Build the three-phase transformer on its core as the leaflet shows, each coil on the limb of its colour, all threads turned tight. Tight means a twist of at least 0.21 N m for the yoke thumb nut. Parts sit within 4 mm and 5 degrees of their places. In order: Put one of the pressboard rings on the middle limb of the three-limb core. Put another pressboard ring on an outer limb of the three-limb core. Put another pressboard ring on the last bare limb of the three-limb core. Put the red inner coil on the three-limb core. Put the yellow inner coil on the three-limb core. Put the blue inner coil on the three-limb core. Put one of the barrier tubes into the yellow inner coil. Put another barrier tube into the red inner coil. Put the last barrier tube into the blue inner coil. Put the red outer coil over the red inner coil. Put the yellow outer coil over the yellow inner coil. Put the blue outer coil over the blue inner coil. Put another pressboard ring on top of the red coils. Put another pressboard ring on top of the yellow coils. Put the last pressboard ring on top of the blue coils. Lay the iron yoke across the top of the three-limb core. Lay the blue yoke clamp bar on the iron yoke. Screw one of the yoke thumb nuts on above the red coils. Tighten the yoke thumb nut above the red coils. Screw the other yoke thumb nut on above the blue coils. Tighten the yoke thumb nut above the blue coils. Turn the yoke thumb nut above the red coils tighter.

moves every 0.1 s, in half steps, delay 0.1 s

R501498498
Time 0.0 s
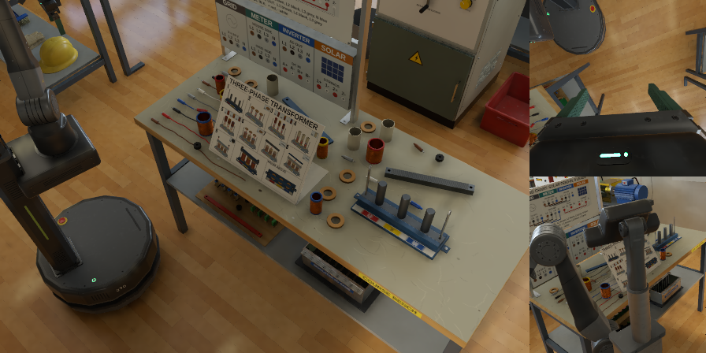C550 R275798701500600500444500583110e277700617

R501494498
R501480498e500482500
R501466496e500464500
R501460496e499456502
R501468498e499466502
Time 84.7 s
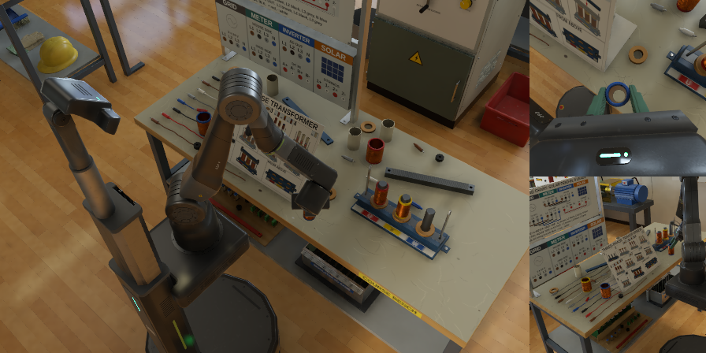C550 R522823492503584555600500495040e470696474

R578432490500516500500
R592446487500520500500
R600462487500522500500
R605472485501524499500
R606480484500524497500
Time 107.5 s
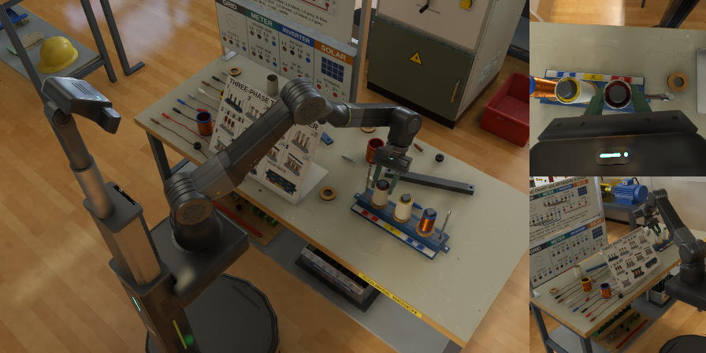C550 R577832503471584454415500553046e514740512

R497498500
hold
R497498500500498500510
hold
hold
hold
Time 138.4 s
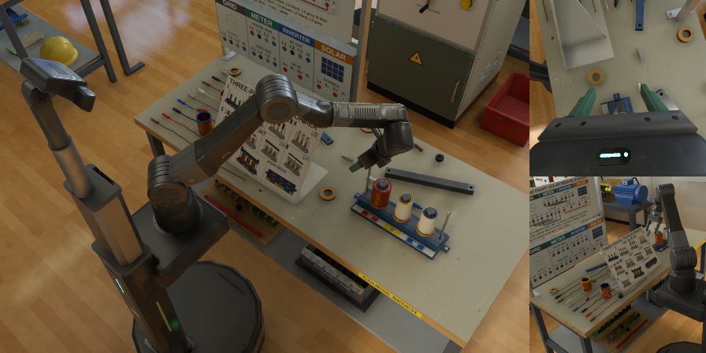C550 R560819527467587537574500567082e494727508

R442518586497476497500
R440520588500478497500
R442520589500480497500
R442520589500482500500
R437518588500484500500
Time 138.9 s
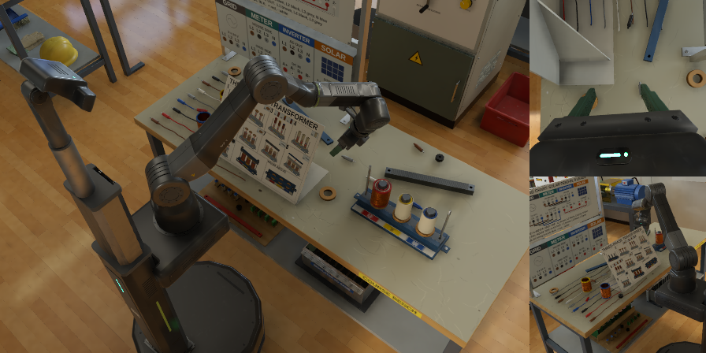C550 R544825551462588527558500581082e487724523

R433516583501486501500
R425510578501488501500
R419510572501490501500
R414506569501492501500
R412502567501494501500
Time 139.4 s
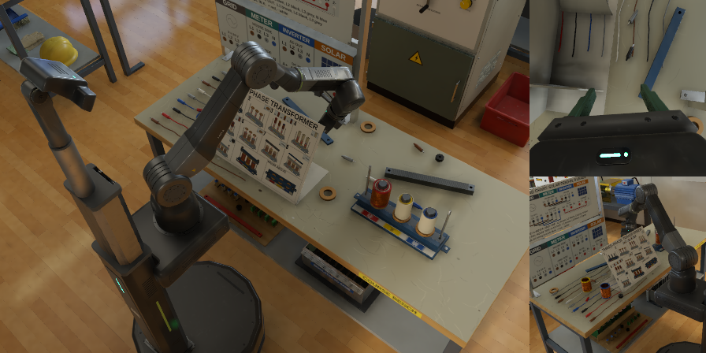C550 R525829573457587523548500588082e478721534

R412500567501494501500
R414500566501494501500
R412500565503496503500
R411500566501496504500
R414498566500496503500
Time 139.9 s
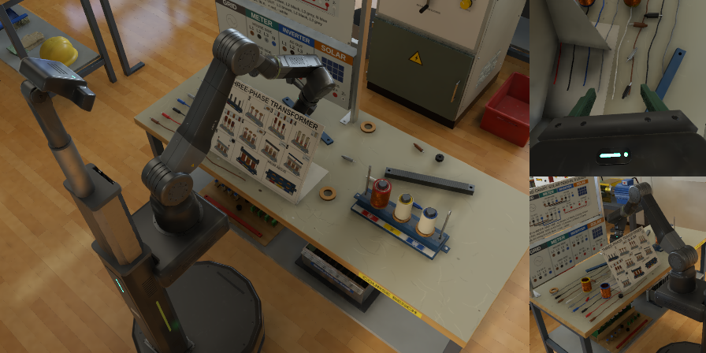C550 R502830591455586522544500590082e466717543

R414498566501496501500
R414498566503496503500
R414500569503496503500
R415500568501496501500
R415498568501496501500
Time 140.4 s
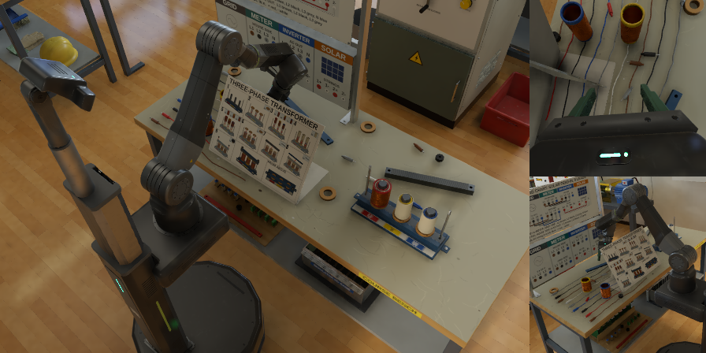C550 R479830610452585521540500592082e454716552

R415498568503498503500
R415498568501498504500
R418498565
R425498561503498503500
R444498546
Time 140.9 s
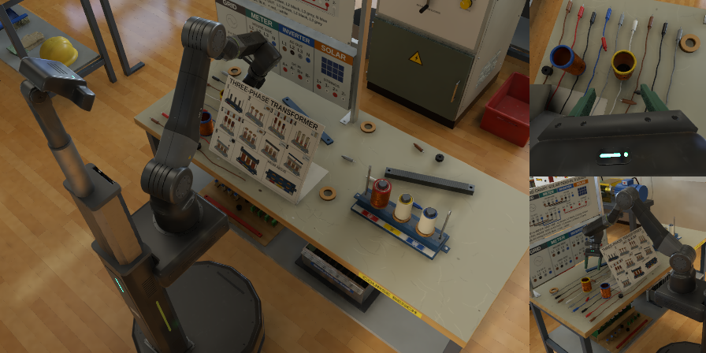C550 R456830629450584520538501593082e443718561

R463498528501498501500
R481498512
R494498503
hold
hold
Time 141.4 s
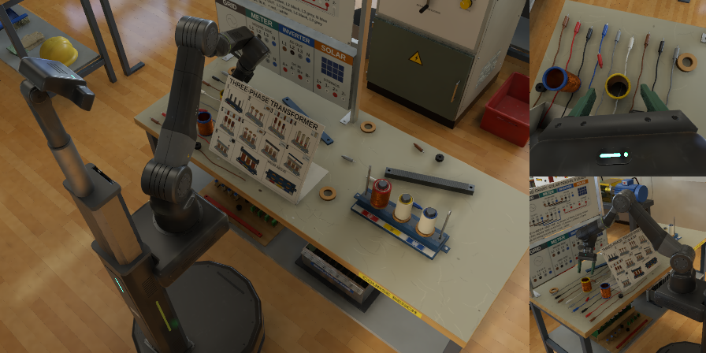C550 R450830635449584520537500593082e441719563

hold
hold
R503498497
R504498496
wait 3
R490516501
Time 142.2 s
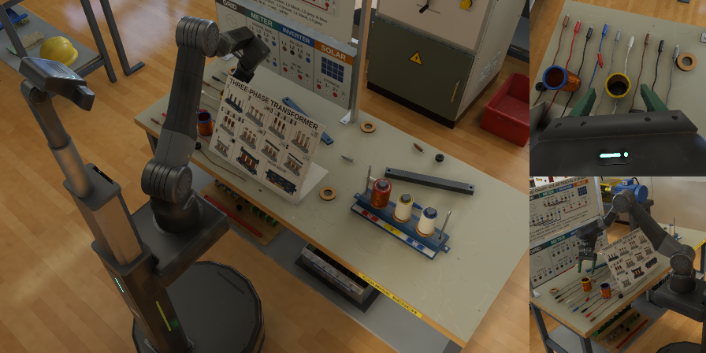C550 R450830635449584520537500593082e441719563

R480536505
R476548507
R477548505
R486542503
R493530498
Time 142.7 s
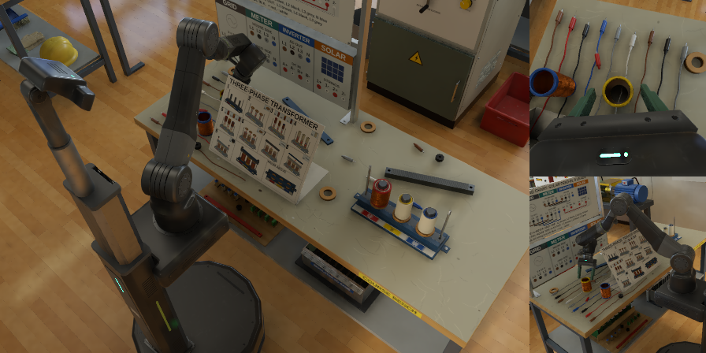C550 R445840637449584520537500593082e440725569

R497516497
hold
hold
R500498497501500499464
hold
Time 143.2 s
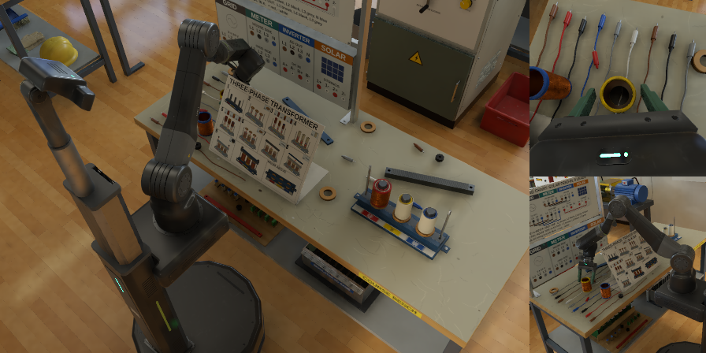C550 R445844637449584520537500593082e441726570

R501498499500500500500
hold
hold
hold
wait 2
R506478492500498500500
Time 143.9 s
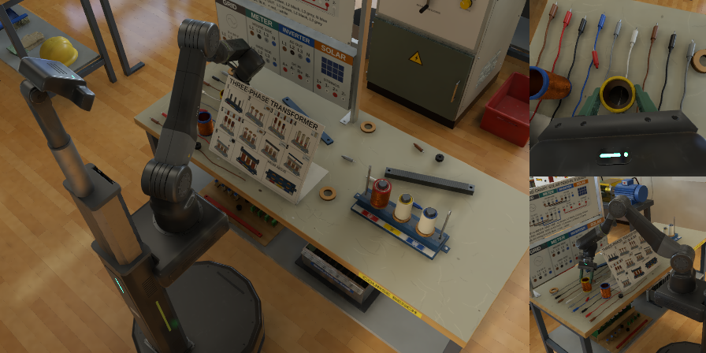C550 R445844637449584520537500593059e441726570

R517458483500494500500
R539446465501486499500
R559448449501478499500
R572452436500472500500
R579460429499470499500
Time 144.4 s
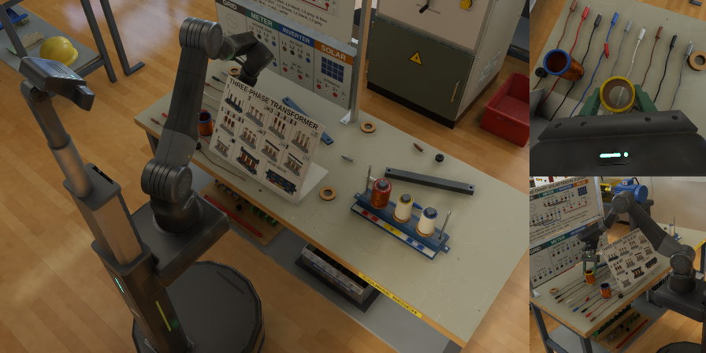C550 R456832627447584512522500598059e445721563

R584468425499470499500
R584472425500470500500
R584474425500470500500
R584476423501470499500
R584478423501468499500
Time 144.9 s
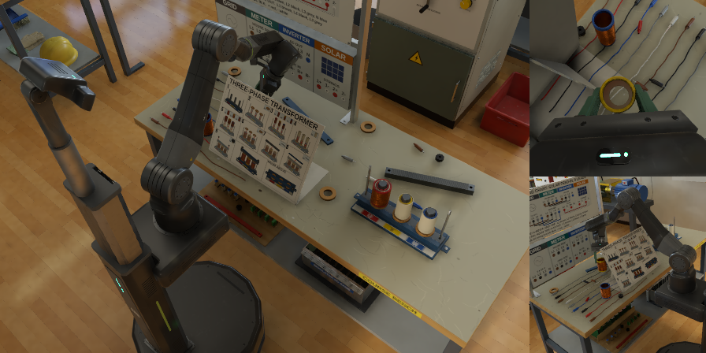C550 R479825607447585497494499600059e456720556

R584478423499468499500
R585478424499468499500
R585478424500470500500
R585478424500470500500
R585480424499468499500
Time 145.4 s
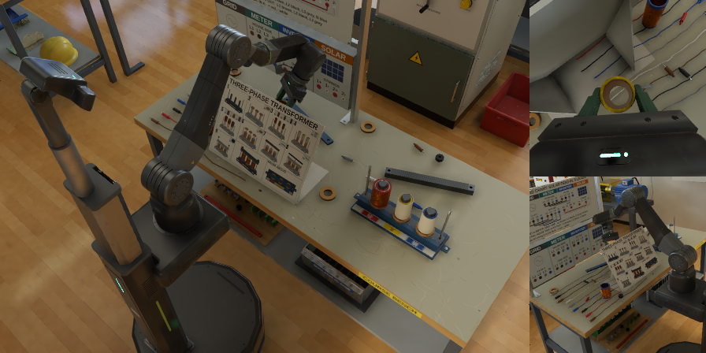C550 R502820587450585483466499594059e466722550

R584478425499468499500
R585478427501468499500
R586478425501468499500
R586478425500470500500
R585478427499470499500
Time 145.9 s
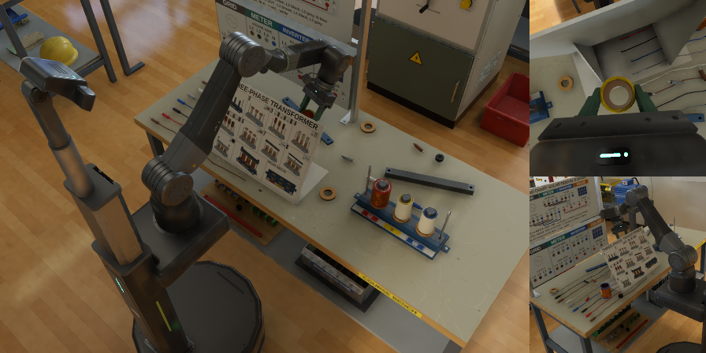C550 R525815567458585470441499581059e475725545

R586476428500468497500
R586476428501466499500
R586476428501466499500
R588476430500468497500
R588474430500466497500
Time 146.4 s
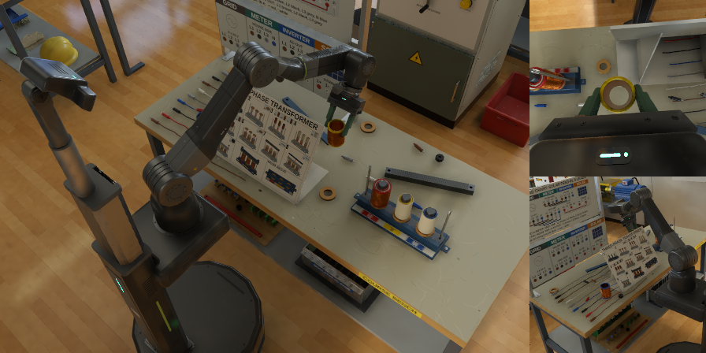C550 R549809548470587460420500560059e484730538

R586474431501466499500
R586474431501466499500
R586476428499464499500
R585476427499464499500
R577476424497464500500
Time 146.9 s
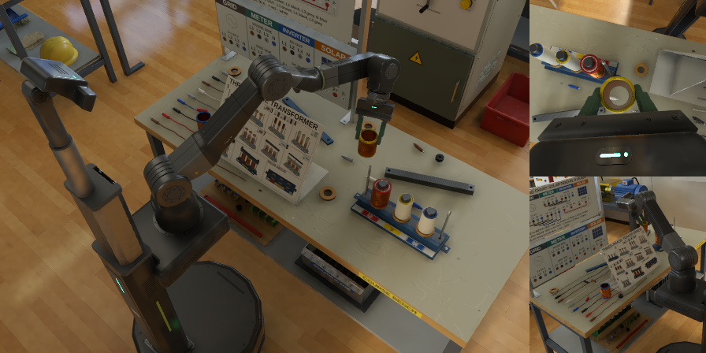C550 R572804528484587453405499531059e494737531

R568476421497462500500
R558480419497460500500
R551482418496460498500
R543490417496462498500
R537500417496462498500
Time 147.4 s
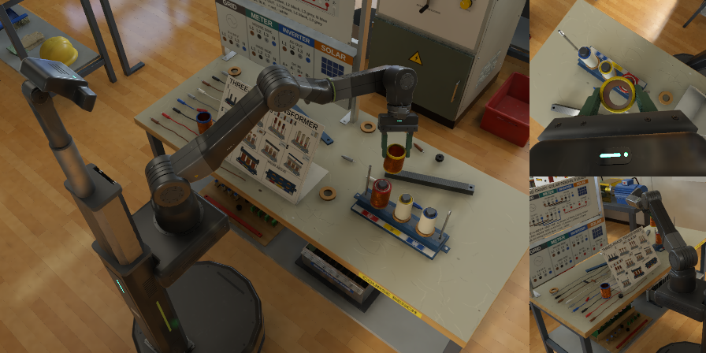C550 R588800506501586448400499496059e497736522

R533512419496462498500
R526520426496464498500
R517524442496472498500
R509520463499482499500
R503510483499490499500
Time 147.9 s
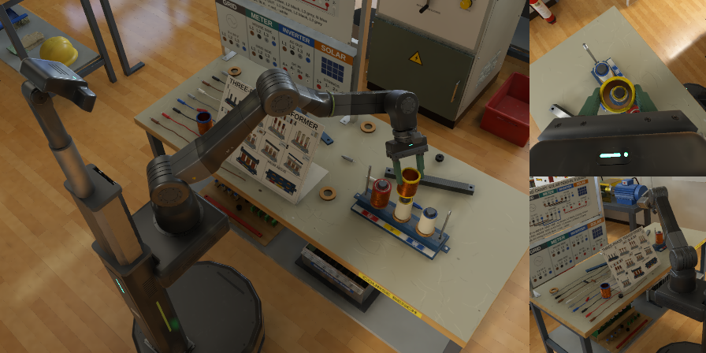C550 R595806489516584448405500470059e497732513

R499500496
hold
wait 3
R496496501
R494496503
hold
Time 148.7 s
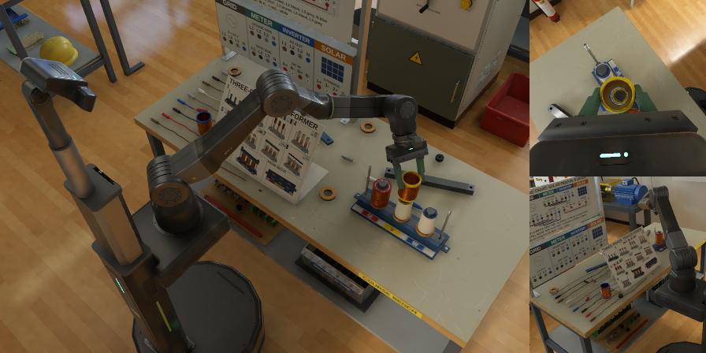C550 R595807489517584448405500468059e496731513

hold
hold
R496508498
R494522497
R496528498
R497526500
